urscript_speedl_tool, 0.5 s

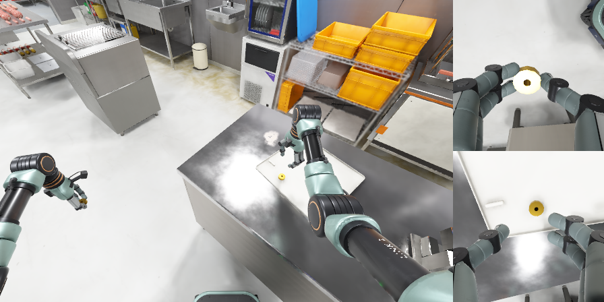R 258 621 494, 0 100 3, 49 3 -87, 44, tips 0 -31 146, 12 30 147, -12 30 147. L -554 674 323, 0 100 0, 65 0 -76, 22, tips 0 20 145, 12 -18 146, -12 -20 147. Base. Head 0 49. Camera 753, 0 76 65, 100 0 0

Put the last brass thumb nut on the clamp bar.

speedl(in_tool([-0.012, 0.026, 0.080, -0.04, -0.03, 0.00]), a=5) # right
rq_move(166) # right
set_thumb([0.000, 0.000, 0.000]) # right
set_index([0.000, 0.000, 0.000]) # right
set_middle([0.000, 0.000, 0.000]) # right
speedl(in_tool([0.000, 0.000, 0.000, 0.00, 0.00, 0.00]), a=5) # left
rq_move(240) # left
set_thumb([0.000, 0.000, 0.000]) # left
set_index([0.000, 0.000, 0.000]) # left
set_middle([0.000, 0.000, 0.000]) # left
set_base([0.000, 0.000, 0.000])
set_head([0.00, 0.00])
